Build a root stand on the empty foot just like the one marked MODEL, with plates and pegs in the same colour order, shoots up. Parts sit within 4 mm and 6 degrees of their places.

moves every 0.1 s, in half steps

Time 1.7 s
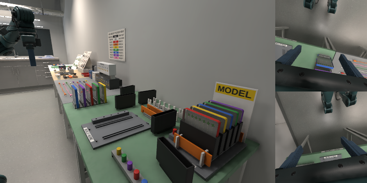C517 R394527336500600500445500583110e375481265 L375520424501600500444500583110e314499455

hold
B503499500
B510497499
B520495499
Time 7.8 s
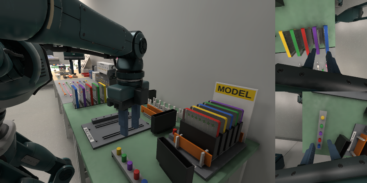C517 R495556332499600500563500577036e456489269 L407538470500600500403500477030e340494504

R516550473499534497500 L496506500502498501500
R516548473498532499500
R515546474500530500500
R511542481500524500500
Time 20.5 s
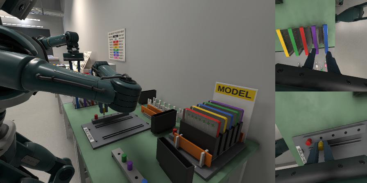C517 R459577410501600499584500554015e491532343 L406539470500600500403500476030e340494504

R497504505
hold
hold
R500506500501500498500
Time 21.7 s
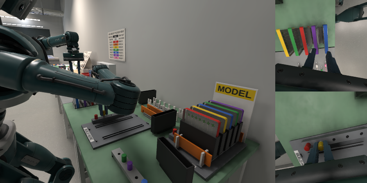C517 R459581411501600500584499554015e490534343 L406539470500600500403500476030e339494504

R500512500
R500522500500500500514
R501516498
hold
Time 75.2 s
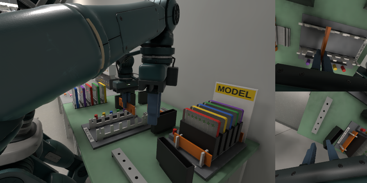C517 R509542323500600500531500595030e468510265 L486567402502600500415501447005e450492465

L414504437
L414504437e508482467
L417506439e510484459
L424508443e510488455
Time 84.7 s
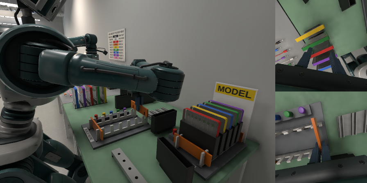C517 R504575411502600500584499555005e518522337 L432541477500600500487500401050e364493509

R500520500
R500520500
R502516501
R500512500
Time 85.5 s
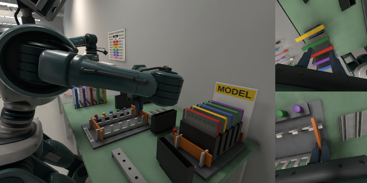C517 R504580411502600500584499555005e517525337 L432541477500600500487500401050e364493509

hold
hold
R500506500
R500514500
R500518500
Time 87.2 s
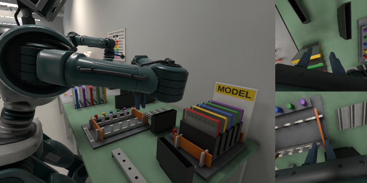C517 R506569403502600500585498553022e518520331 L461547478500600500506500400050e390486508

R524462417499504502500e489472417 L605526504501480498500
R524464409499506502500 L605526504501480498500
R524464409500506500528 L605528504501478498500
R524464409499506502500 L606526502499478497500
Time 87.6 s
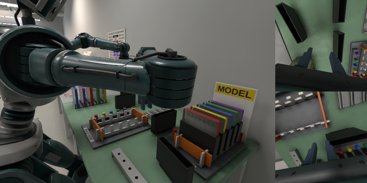C517 R511560384501600501587499550029e514515311 L484553478500600500522500403050e411487503

R524464409499506502500 L606526502499480497500
R525464408497506501500 L605526504501480498500e588520450
R524464409497506501500 L603526503501480498500
R524464409500506500500 L602528505501480498500
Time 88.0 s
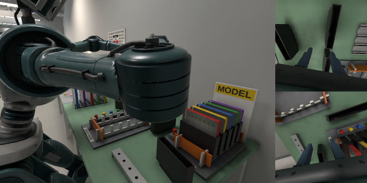C517 R516552364501600500589500545050e504511293 L507559479500600499537499407050e430492492

R525464410500506500500 L595530505501482498500
R524464409499506502500 L572526504501486498500
R524464409499506502500 L548524501501490498500
R522466413500506500500 L524514503
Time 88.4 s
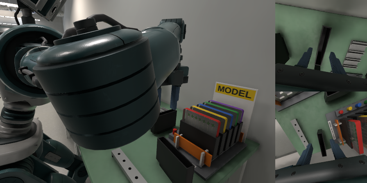C517 R522545344500600500591500541050e492509279 L521565479500600499546499411050e445502477

R522472420500506500500 L508504502
R517482436
R512494456497502501500
R506500478
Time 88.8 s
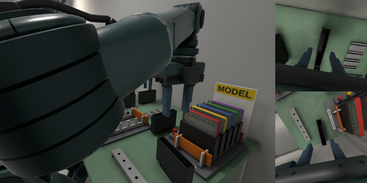C517 R525542332500600500592500539050e484508273 L521565479501600500546499411050e446502476

hold
hold
R500500500
L500502500
L501518498
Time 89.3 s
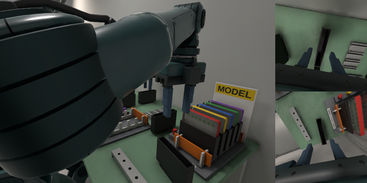C517 R525541331500600500592500539050e483508273 L521565479501600500546499411050e446502476

L499536497500498500500
L499542497
L500536500500500500487
L500524500
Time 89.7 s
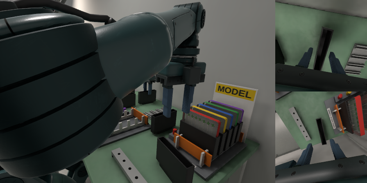C517 R525541331500600500592500539050e483508273 L521573479501600500546499411043e446507476

L500512500
L500504500
hold
L500500500502500501463
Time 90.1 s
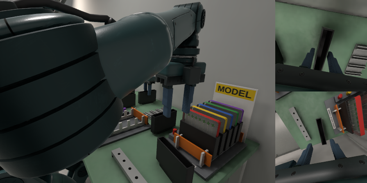C517 R525541331500600500592500539050e483508273 L521574479501600500546499411033e446507476

hold
hold
hold
L500498500
L500486500
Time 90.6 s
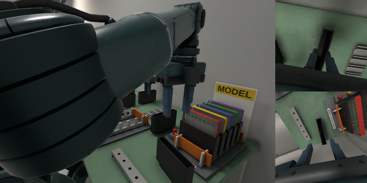C517 R525541331500600500592500539050e483508273 L521574479500600500546500411024e447507476

L500472500
L500462500
L500454500
L501434498
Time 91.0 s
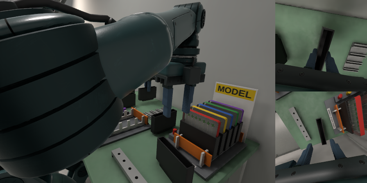C517 R525541331500600500592500539050e483508273 L521566479500600500546500411024e446503476

L497418493498502499500
L487412476498510499500
L473420459500520500500
L461450440500528500500
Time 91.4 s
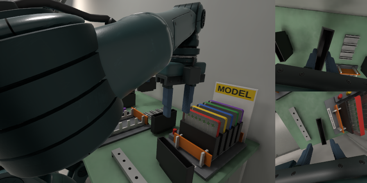C517 R525541331500600500592501539050e483508273 L518549474501600500539500408024e442493478

L455480427500532500500
L453498423499534502500e475472518
L454506421499536502500
L454510421499536502500
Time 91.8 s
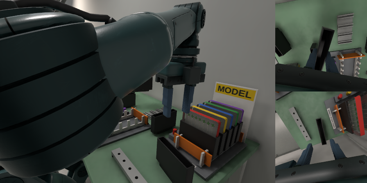C517 R525541331500600500592501539050e483508273 L508547457501600500514500401024e437486483

L453510423500536500500
L453510423500536500500
L453510423499534502500
L454510421499534502500
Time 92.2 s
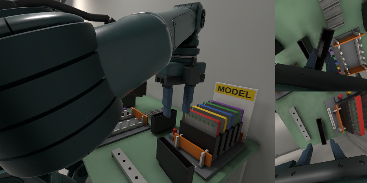C517 R525541331500600500592501539050e483508273 L498549440501600500487500401024e436484483

L454508421500536500500
L453508423500536500500
L453510423497536501500e513492478
L453510423499534502500
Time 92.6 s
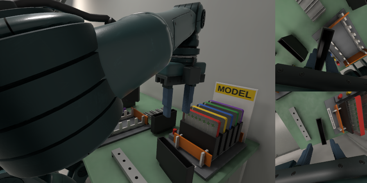C517 R525542331500600500592501539050e483508273 L487551423501600500461500408024e438483480

L453510423500534500500
L454508421500536500500
L454508424499536502500
L454510424499534502500
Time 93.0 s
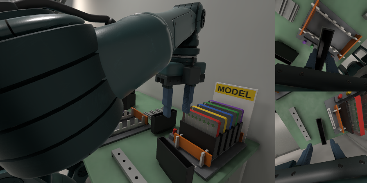C517 R525541331500600500592500539050e483508273 L477553406500600500438500422024e443482472

L454510424500534500500
L454510424500534500500
L458512431500532500500
L469514447498524499500
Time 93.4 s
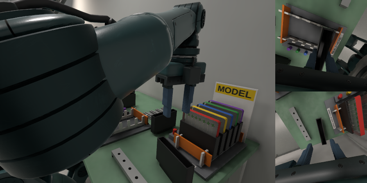C517 R525541331500600500592500539050e483508273 L467556390500600500420500440024e448483461

L479516464498516499500
L488510481499508502500
hold
hold
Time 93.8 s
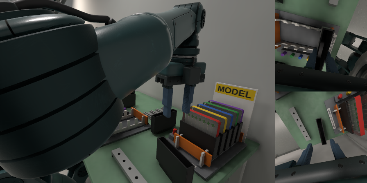C517 R525542331500600500592500539050e483508273 L464558385500600500416500447024e450484457

hold
L502502501
L501506503
L499512502
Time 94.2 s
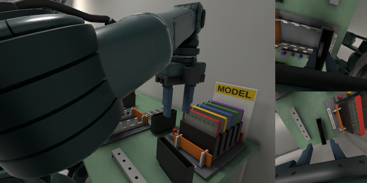C517 R525542331500600500592500539050e483508273 L464559385500600499416500446024e450485457

L500514500
L500514500
L500514500
L500518500
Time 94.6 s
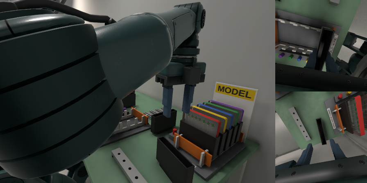C517 R525541331500600500592500539050e483508273 L464563385500600500416500446024e451486457

L500520500
L500520500
L500518500
L500516500
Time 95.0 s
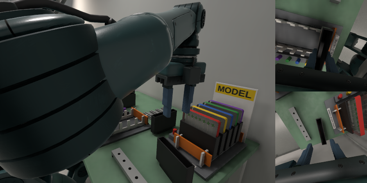C517 R525541331500600500592500539050e483508273 L464567385500600500416500446024e452488456

L500512500
L500506500
hold
hold
L500504500
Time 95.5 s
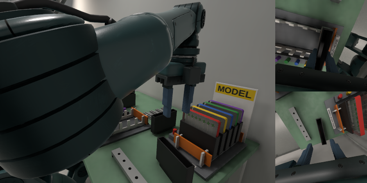C517 R525541331500600500592500539050e483508273 L464568385500600500416500446024e452489456

L500508500500500500514
L500506500500500500506
hold
hold
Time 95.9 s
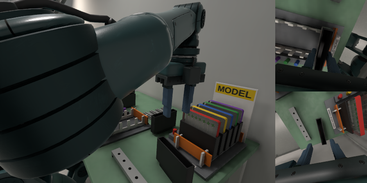C517 R525542331500600500592500539050e483508273 L464570385500600500416500446030e452490456

L500496500
L500482500
L500464500
L500454500
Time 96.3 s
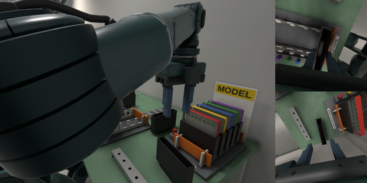C517 R525542331500600500592500539050e483508273 L464566385500600499416500446030e452488457

L500456504500498500500
L505472519500488500500
L511488537500478500500
L514498550500470500500
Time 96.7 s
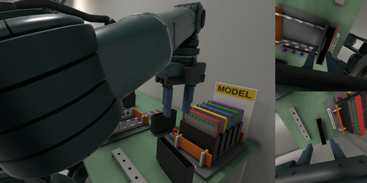C517 R525542331500600500592500539050e483508273 L465559389500600499420500439030e449485461

L516500559500466500520
L515502560500464500500e474490543
L516504559500464500500
L516504559500466500500
